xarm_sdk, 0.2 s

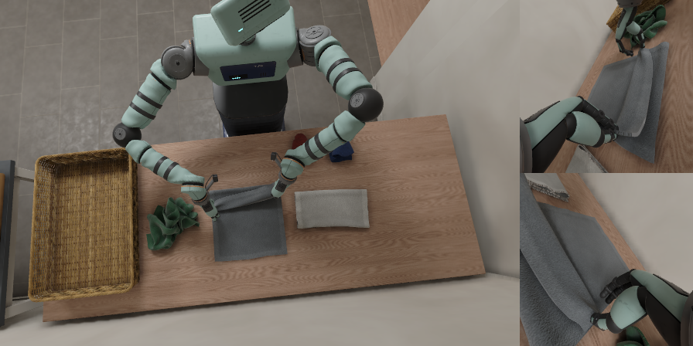R 559 -194 43, -8 -2 -100, 95 31 -8, 27, tips 12 20 104, 18 59 105, 3 59 105. L 518 63 84, -4 3 -100, -85 53 5, 0, tips 13 -36 104, 21 -41 105, 4 -37 104. Base. Camera 659 -4 1186, -20 1 -98, 10 99 -1
right.set_servo_cartesian([559.4, -194.5, 42.6, -175.3, 0.0, 107.8])
right.set_gripper_position(280)
right.move_thumb(12.3, 19.9, 104.1)
right.move_index(17.9, 58.9, 105.0)
right.move_middle(3.3, 59.2, 104.8)
left.set_servo_cartesian([517.8, 63.0, 84.4, 177.2, 0.1, -122.0])
left.set_gripper_position(0)
left.move_thumb(13.0, -35.8, 104.4)
left.move_index(20.6, -41.3, 105.3)
left.move_middle(4.0, -36.7, 103.7)
base.move(0.0, 0.0, 0.0)

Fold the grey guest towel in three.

right.set_servo_cartesian([559.2, -194.6, 56.8, -179.9, -0.3, 108.1])
right.set_gripper_position(342)
right.move_thumb(12.3, 15.3, 104.1)
right.move_index(17.9, 63.0, 105.0)
right.move_middle(3.3, 62.8, 104.9)
left.set_servo_cartesian([518.5, 63.9, 77.5, 175.1, 0.2, -122.6])
left.move_thumb(14.4, -49.8, 98.9)
left.move_index(16.7, -30.7, 100.6)
left.move_middle(4.1, -35.6, 103.1)
